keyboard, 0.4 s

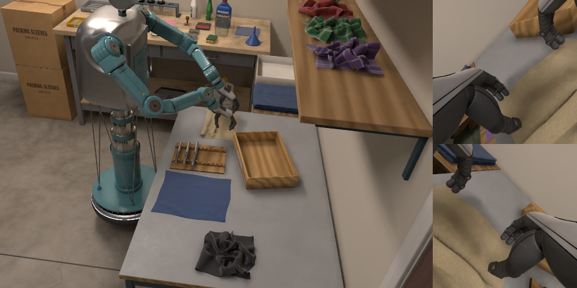R 109 1113 1659, 1 100 3, 100 -1 -5, 50, tips 15 14 124, 21 79 125, 4 79 125. L 132 1113 1821, 1 100 -4, -98 1 21, 50, tips 15 -15 124, 21 -79 126, 4 -79 125. Base. Camera 1960, 4 59 80, 100 -6 0

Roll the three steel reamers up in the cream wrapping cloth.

R> d19 f15 s7 k2 L> d21 f15 i2
